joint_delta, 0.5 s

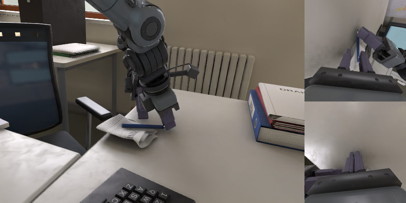R joints 63 16 -104 63 -31 -8 -80, 564 -10 24, 26 39 -88, 54 -81 -20, 6. L joints 49 32 -103 77 4 10 -37, 491 13 36, 33 -80 -50, 19 -46 87, 28. Torso joints 470. Base. Camera 599 -557 291, -14 92 -36, 98 18 7

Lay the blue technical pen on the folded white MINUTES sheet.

R495508500510520494494498 L506501496493491521498500 B500500500
